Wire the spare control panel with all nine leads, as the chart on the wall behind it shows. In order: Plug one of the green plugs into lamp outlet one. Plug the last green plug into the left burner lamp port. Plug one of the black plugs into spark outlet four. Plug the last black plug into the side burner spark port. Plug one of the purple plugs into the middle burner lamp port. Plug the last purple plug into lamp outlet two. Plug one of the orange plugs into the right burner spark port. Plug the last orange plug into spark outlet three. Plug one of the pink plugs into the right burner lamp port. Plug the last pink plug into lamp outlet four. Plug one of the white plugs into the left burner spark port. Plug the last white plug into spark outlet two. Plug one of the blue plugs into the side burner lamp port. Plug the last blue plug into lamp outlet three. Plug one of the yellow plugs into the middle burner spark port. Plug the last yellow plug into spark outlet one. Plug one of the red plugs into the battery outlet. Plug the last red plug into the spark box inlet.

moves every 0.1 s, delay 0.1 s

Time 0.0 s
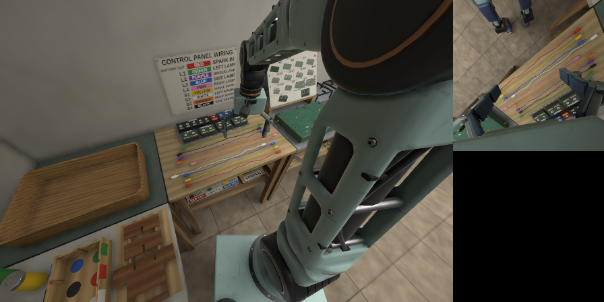C549 R516604358500600500400500500138e525501277

hold
B503498505
B511494517
B522488533
B532482548
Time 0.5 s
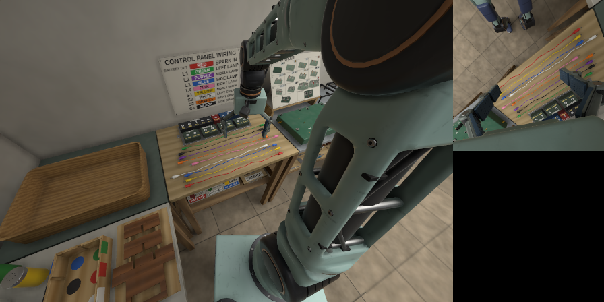C549 R516604359500600500400500501138e526501278

B540478559
B545476567
B547476570
B545477567
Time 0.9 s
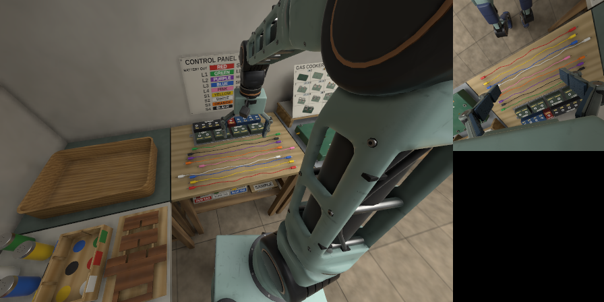C549 R516604358500600500400500501138e525501277

B542479562
B534482551
B525486538
B514492522
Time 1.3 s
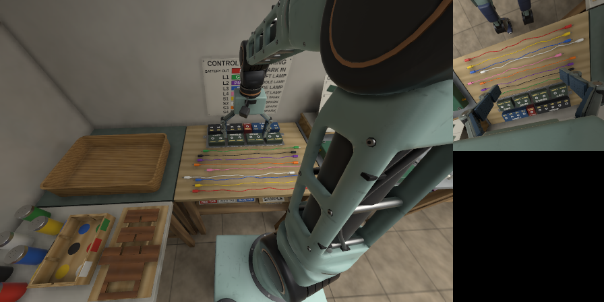C549 R516604358500600499400500500138e525501277

hold
hold
hold
hold
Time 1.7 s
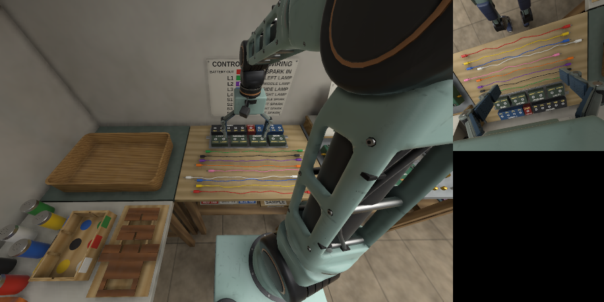C549 R516604359500600500400500500138e525501278

hold
hold
hold
R500503500e500503500
R500509500e500509500
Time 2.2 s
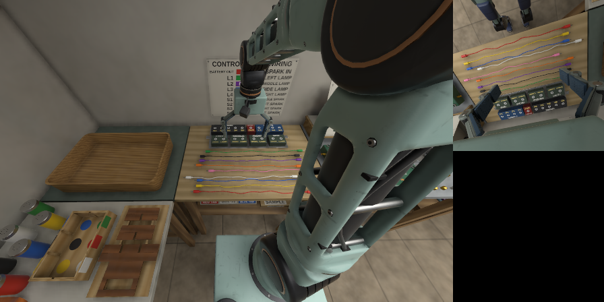C549 R516604358500600500400500501138e525501277

R500517500e500516500
R500523500e500520501
R500526500e499521502
R500522500e499520501
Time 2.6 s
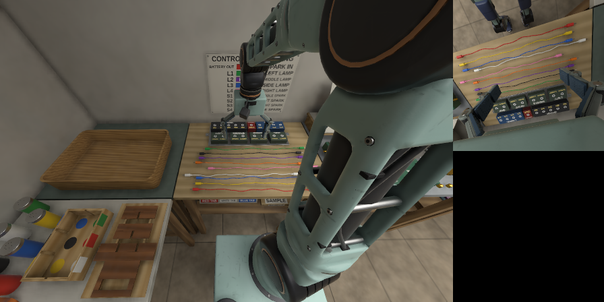C549 R516606358500600499400500501138e525502278

R500519500e500520500
R500519500e501521499
R500520500e500521500
R500521500e500521500
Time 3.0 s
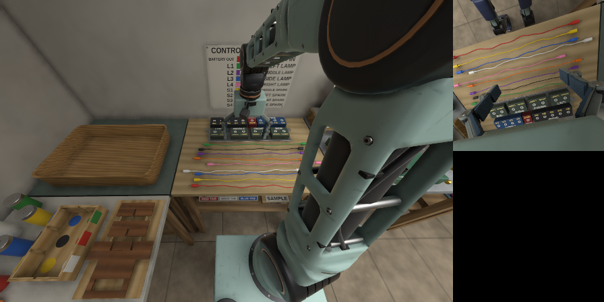C549 R516606358500600499400500501138e525501278

R500521500e500521500
R500521500e500521500
R500518500e500520499
R500513500e501519498
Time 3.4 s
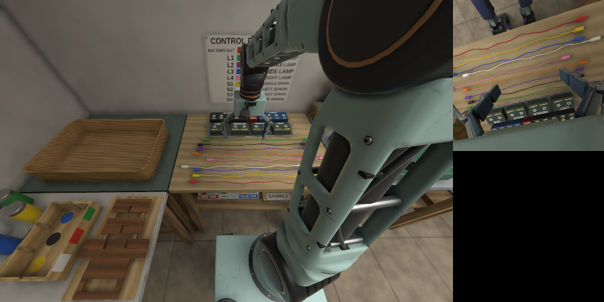C549 R516606358500600499400500501138e525501278

Re501512498
R500501500
hold
hold
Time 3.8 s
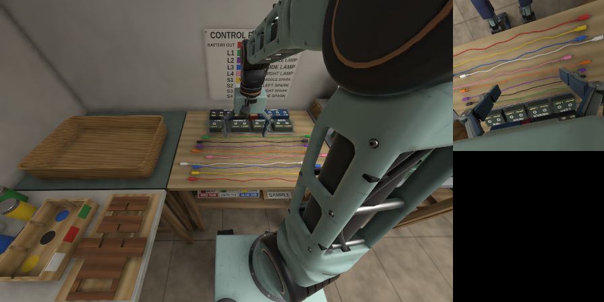C549 R516604358500600500400500501138e525501277

hold
R497501504498504502460
R494502508496508504460
R491504512494511506460
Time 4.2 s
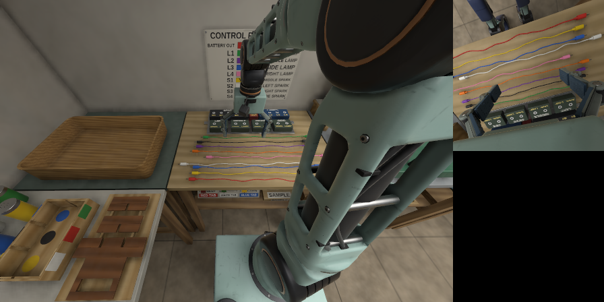C549 R515604360497600497400497506131e524502281

R489504514493513507460
R488504515492514508460
R488505515492515508460
R489505516493515508460
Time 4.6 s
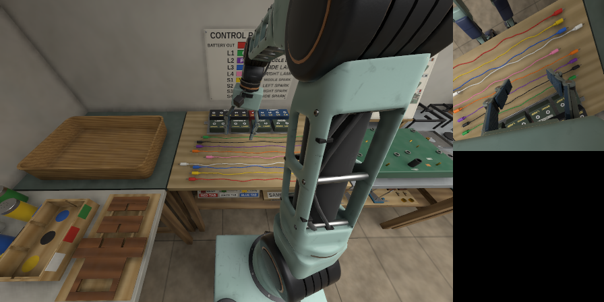C549 R510606366484598487405488528076e522506293

R489504516493515508460
R488504515493515508460
R488504515493515508500
R488504515492515508500
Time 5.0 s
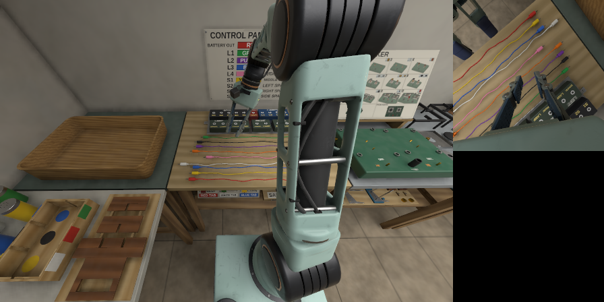C549 R504608373469593482415482550021e522511303

R489504515492515508500
R489504515493514508500
R488504515493515508500
R488504516493515508500
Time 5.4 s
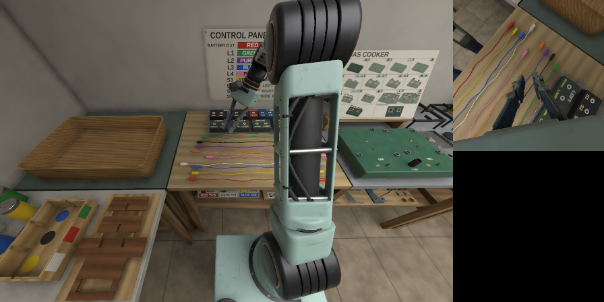C549 R500610380455587480431480570021e523517312

R488505515493515508500
R489505515493515508500
R489506514493515508500
R489508514493515508500
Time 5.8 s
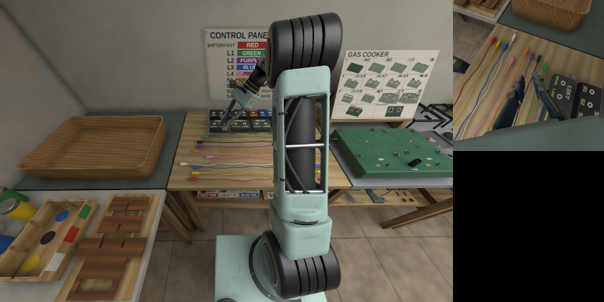C549 R495612386441578482451482585021e526522319

R489510514493515508500
R491512513493515507500
R492513512492515508500
R493515509492515508500
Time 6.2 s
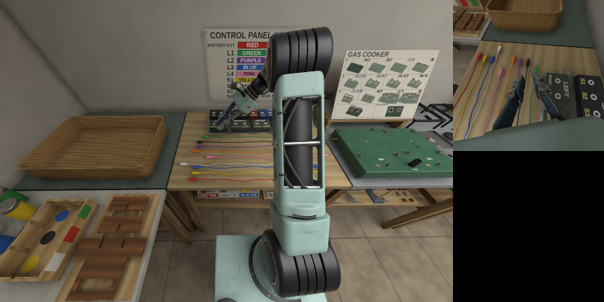C549 R490617392429569488473489596021e528527324

R494517508493515508500
R495516506493514507500
R497516505494514506500
R499516503495511505500
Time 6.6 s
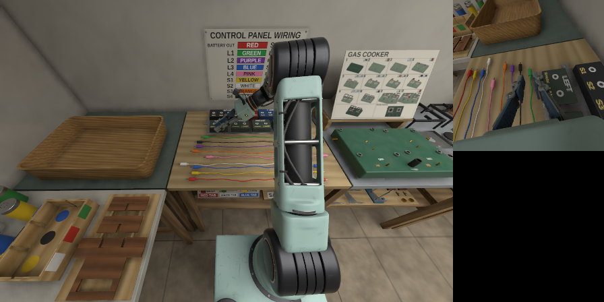C549 R488624395420560498496498600021e530530327

R499513501497506503500
R499509500
R500504500
hold
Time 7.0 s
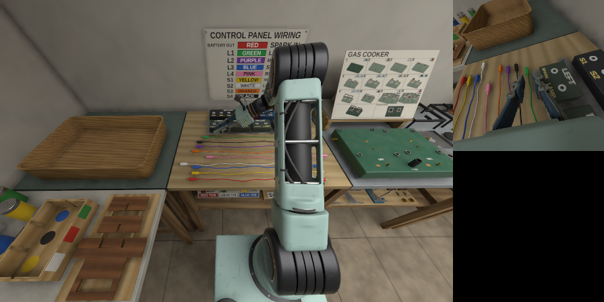C549 R488628396418558501501500600021e531532328

hold
R500500500
hold
R498501500
R491503499
R483506498500500501500
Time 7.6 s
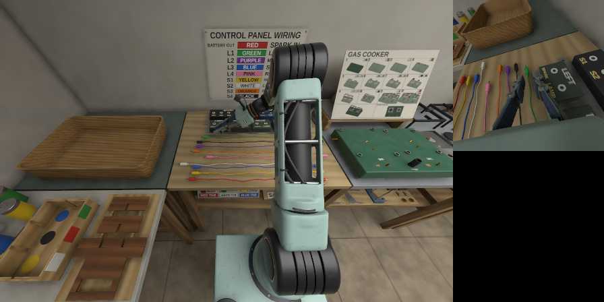C549 R486628395418558501501500600021e531532328

R474509497
R470511497500499500500
R477513498e487506504
R490515499
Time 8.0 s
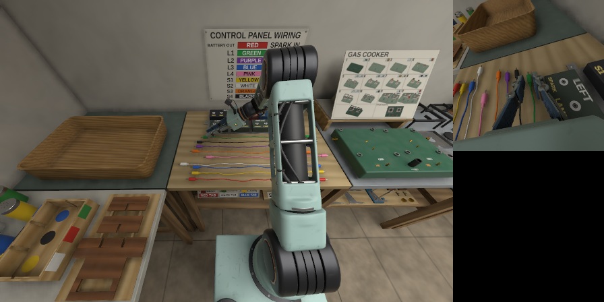C549 R476633394418557499500501600021e526534330

R498512500
R499508500
hold
R500503500
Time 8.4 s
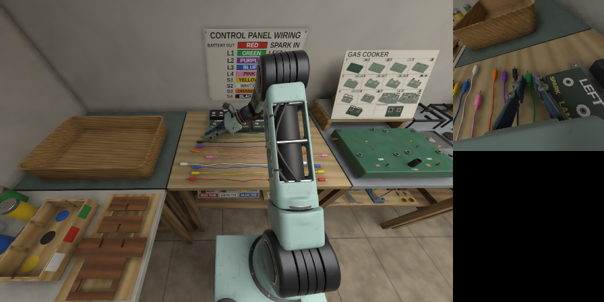C549 R475636395418557500500500600021e526536331

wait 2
R500503500500500500490
R500503500500500500490
R500503500500500499481
hold
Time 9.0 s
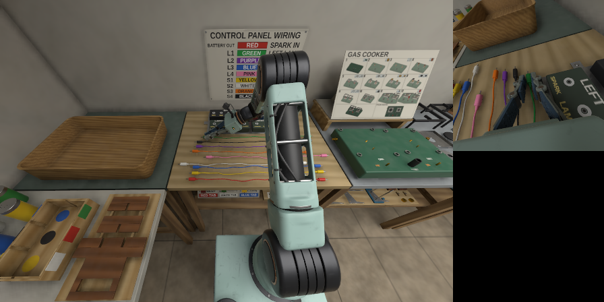C549 R475637394418557500500500600013e526536332

hold
hold
hold
hold
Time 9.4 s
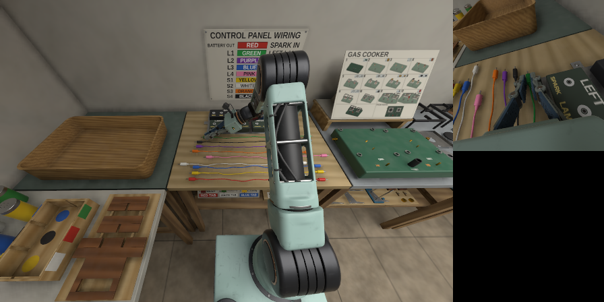C549 R475637394418557500500500600012e526536331

R501496501501500499500
R501486501503498497500
R502475499505495495500
R506468498508492492500
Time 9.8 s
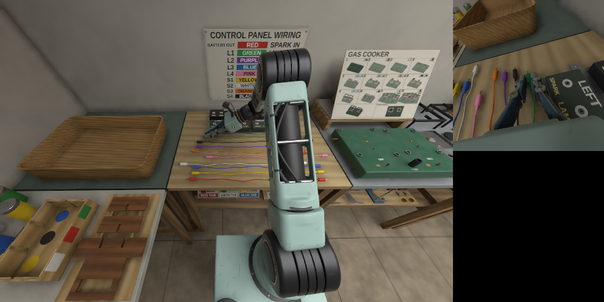C549 R475633394419559500498497600012e525532328

R514469497509491490500
R522474495510490490500
R528480494510489490500
R533485493510489490500
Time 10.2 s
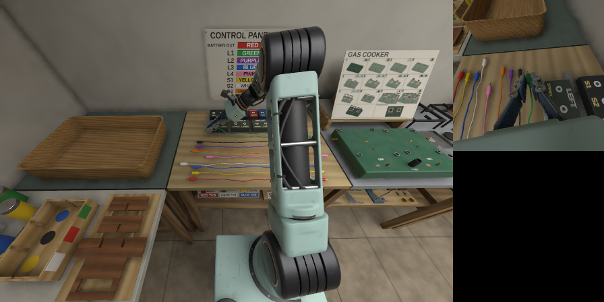C549 R482620393429570498482484597012e524522319

R534488493510490490500
R536489492510490489500
R535489492510489489500
R534489493510489489500
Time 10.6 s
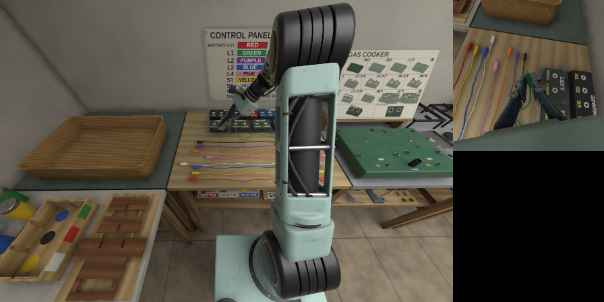C549 R497615389441581500464474590012e526516311

R535490493510490489500
R534489493510490489500
R534489495510490490500
R535490499510489490500
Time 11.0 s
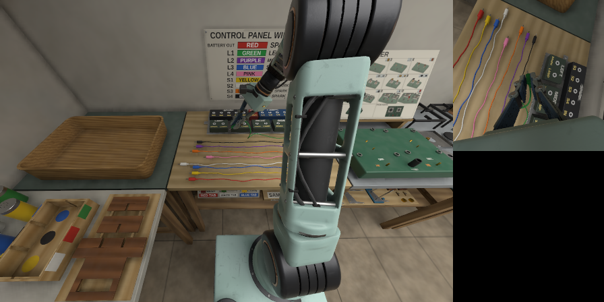C549 R513610386455589506446468578012e528511303

R535491504510489489500
R534491510510490489500
R532493517510490489500
R528494524511490489500
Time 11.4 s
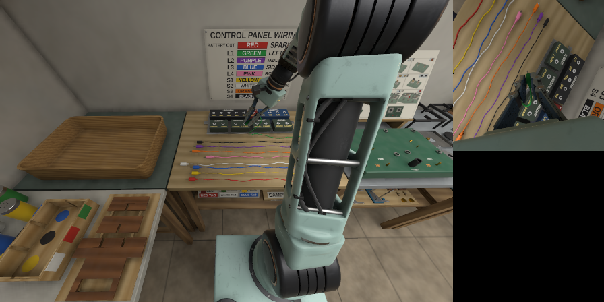C549 R528606388468594513430467563012e530509300

R523497528511490489500
R520498531511490489500e496505510
R518499534511490489500
R514500535511490490500
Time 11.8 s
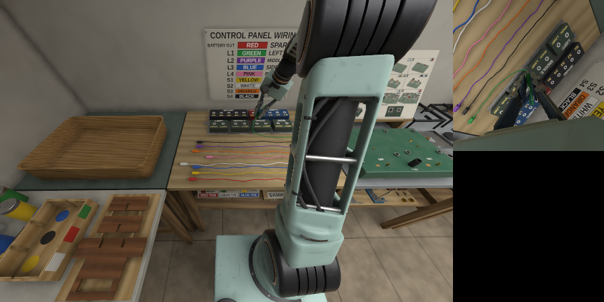C549 R538605401480595524416471545012e529511304

R514500534511490490500
R515500534511490489500
R514500534511491489500
R514500535511491490500
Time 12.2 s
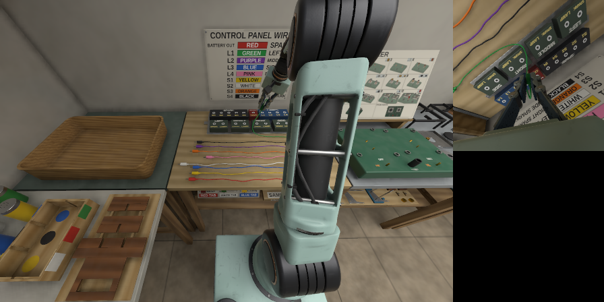C549 R545605416491593536406480528012e529515310

R514504533511490490500
R514511532512489490500
R510518526511490490500
R507524516510492491500
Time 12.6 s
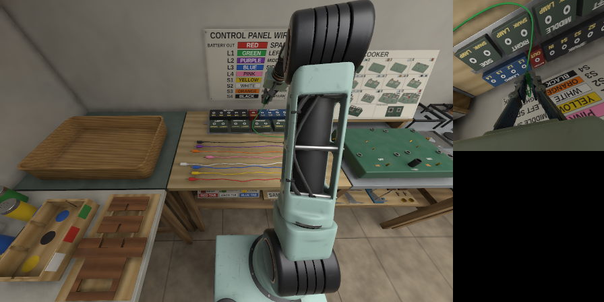C549 R551608430497587549401491510012e532519315

R502524508508494493500
R501520503505496496500
R500512500
R500506500
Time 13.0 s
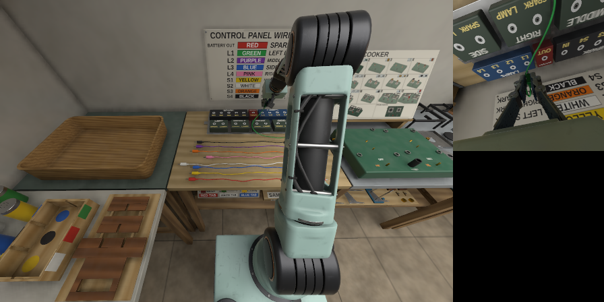C549 R552617433501582557400500502012e534520317

R500502499
hold
hold
hold
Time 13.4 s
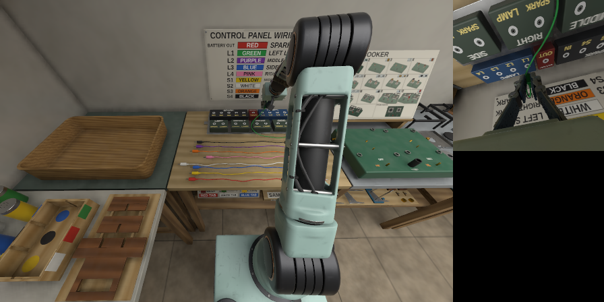C549 R552618433501582557400500502012e534520317

R499504500
R498508500
R498510501501500499500
R499510500
R499508500
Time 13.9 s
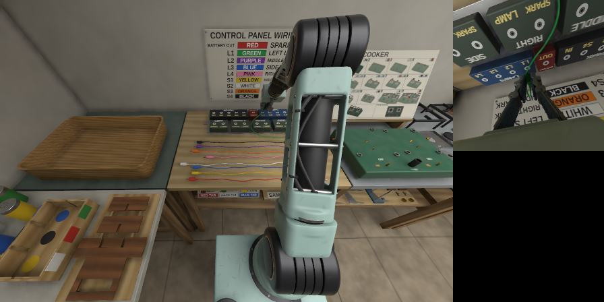C549 R552621433501582558400500501012e534521318

R500506500
R500505500
R500505500
R500505500
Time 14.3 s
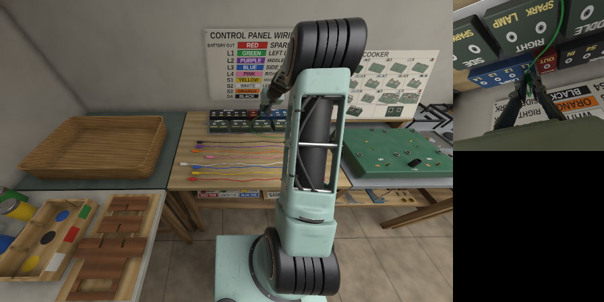C549 R552624434501581558400500502012e534522319

hold
hold
R500508500
R500512500498500500500
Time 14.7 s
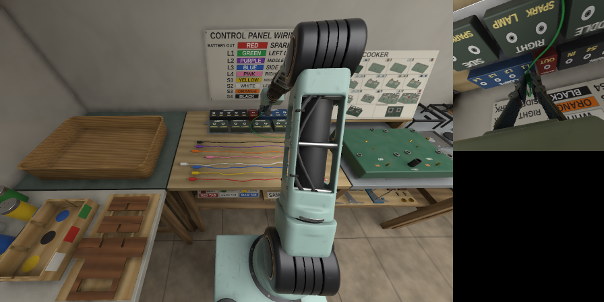C549 R552624434501581559400500502012e535522319

R500515499497500501500
R500517499
R500517498497500500500
R500512499
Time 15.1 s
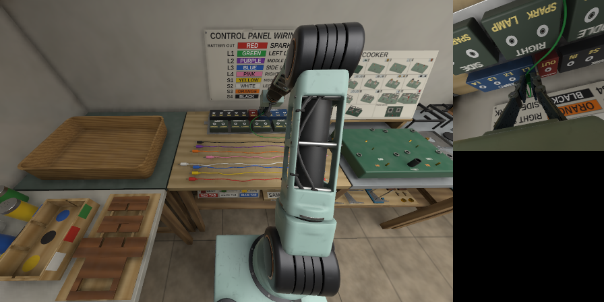C549 R552627434501581559400500502012e535523320

R500506499498500500500
R500500499
R500499499499500500500
hold
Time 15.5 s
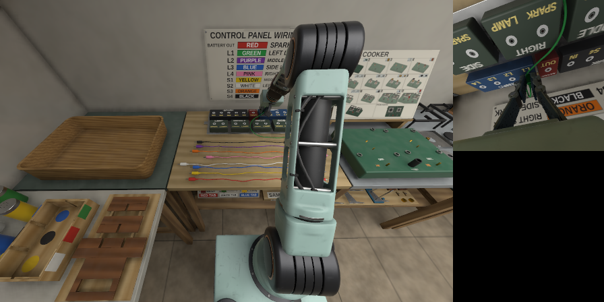C549 R552626433501582558400500502012e535523319

R500500500
R500502500
hold
hold
R500502500500500500510
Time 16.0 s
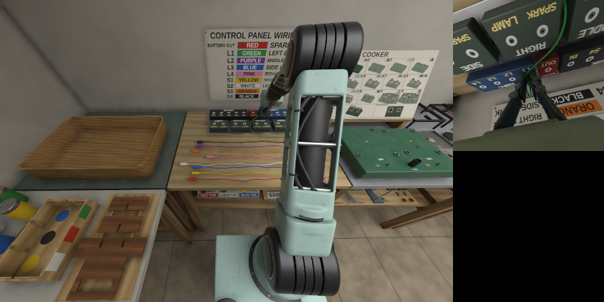C549 R552626434501582558400500502012e535523320

R500502500500500500509
hold
hold
R500495502
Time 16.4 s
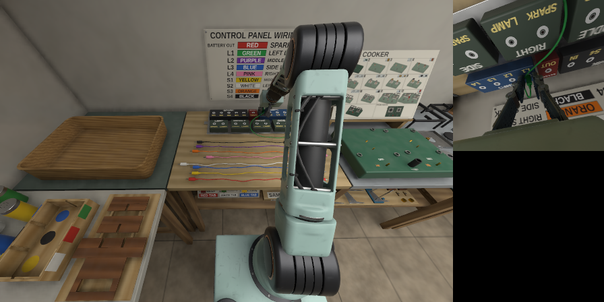C549 R552627434501582558400500502021e535523320

R500487506
R500478503499498499500
R500472493497496497500
R501471485495494494500
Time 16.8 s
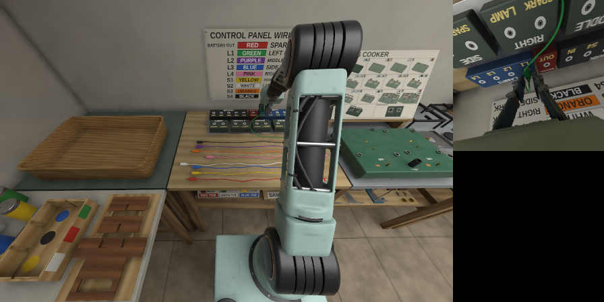C549 R552620434501582557400501500021e533521317

R500476485493492491500
R500480488491490489500
R500483489490489489500
R501482488490488488500
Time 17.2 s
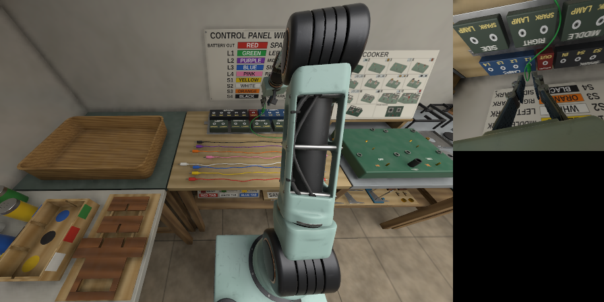C549 R552610428506588548402514486021e529518314

R501482487491489488500
R503483486491489488500
R506486484490489489500
R509490483490489489500
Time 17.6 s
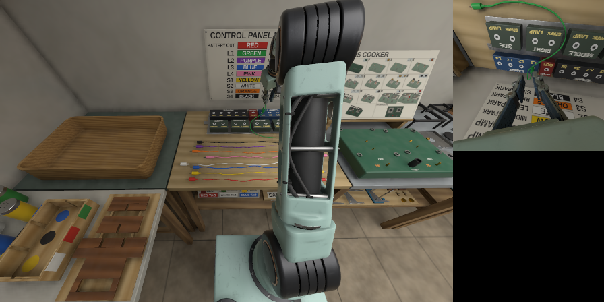C549 R553602422514592537410527466021e526517312

R511494483490489488500
R513496483491489488500e493499498
R514499483491489489500
R515500482490489488500
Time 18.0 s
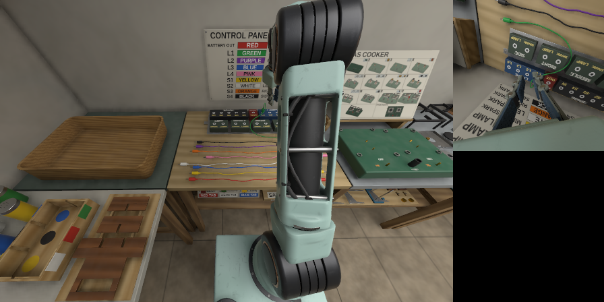C549 R558600415524593527423535447021e524516311

R516501483490489488500
R515502484491489489500
R515503483491489489500
R515504483490489488500
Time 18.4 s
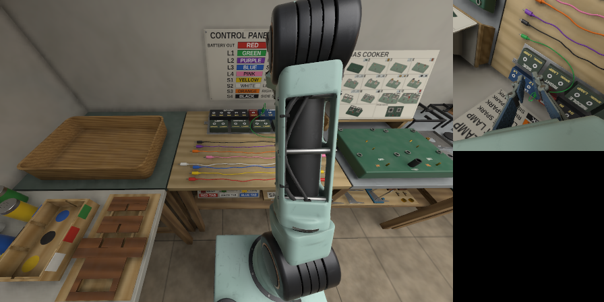C549 R564600407536591519439538430021e523515309

R514505484490489488500
R514506485491489488500
R514507484491489488500
R513510486491489489500
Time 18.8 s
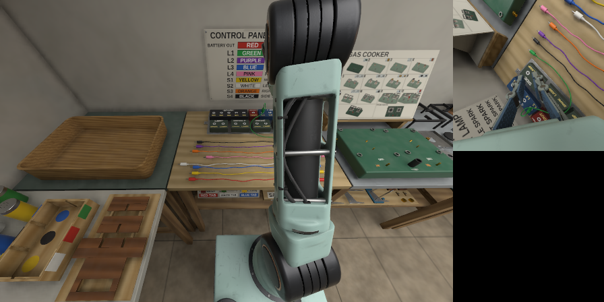C549 R571603400549586513459536416021e521514308

R512513487490489489500
R510515489490489488500
R508518491491489488500
R506519493491489489500
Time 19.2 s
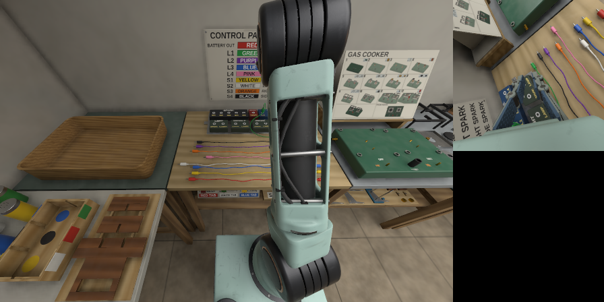C549 R575608394561578511481528406021e517516309

R505521495491489489500
R502521498491489488500
R502521498491489488500
R501521498491489489500
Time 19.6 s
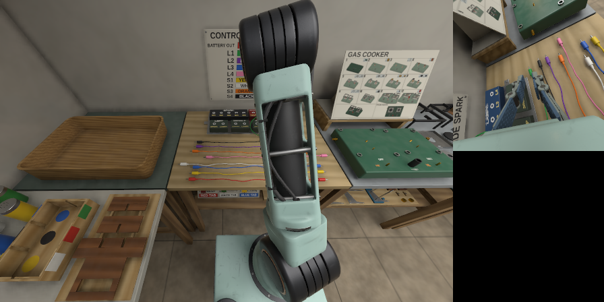C549 R577618392572568512501516401021e511520314

R501520499491490489500
R501520500493491490500
R500517500495494494500
R500512499497497497500
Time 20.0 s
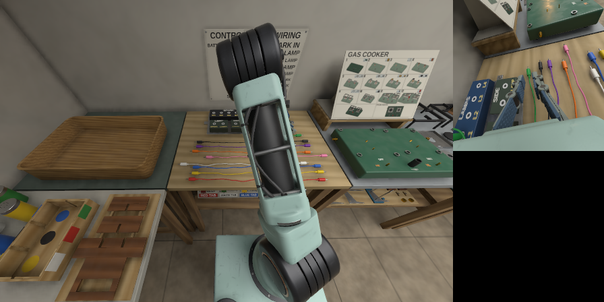C549 R578626392580558515517502401021e505527319

R500506500499498499500
R500502500
hold
hold
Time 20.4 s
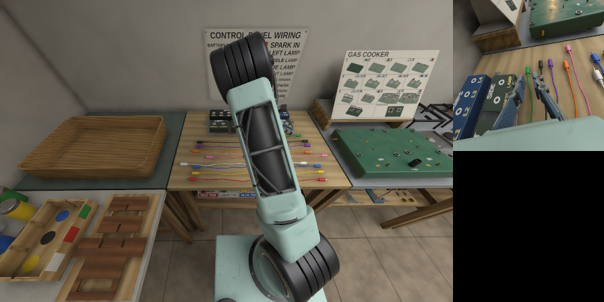C549 R578629392580557516519500402021e504528320

R508503502
R518505504
R527509506e505510511
R529511506500499500500e506511513
